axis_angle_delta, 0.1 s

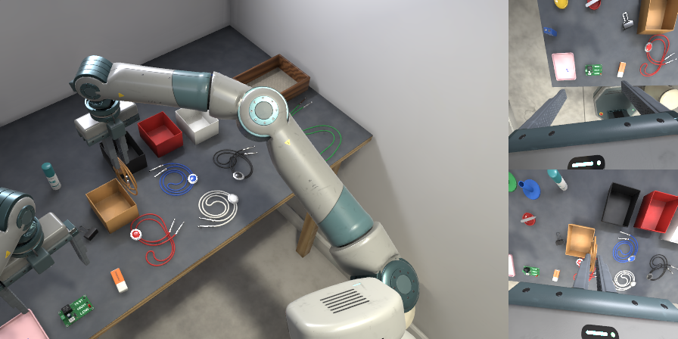R 728 -76 193, -1 0 -100, -10 -99 0, 14. L 568 208 200, 0 0 -100, 0 -100 0, 128. Camera 70 247 1056, 37 -49 -79, -74 -66 6

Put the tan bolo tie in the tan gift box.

right position: 1.8 3.0 0.0; rotation: 0.06 -0.26 -0.96 2.5; gripper: 1.1
left position: 0.0 0.0 0.0
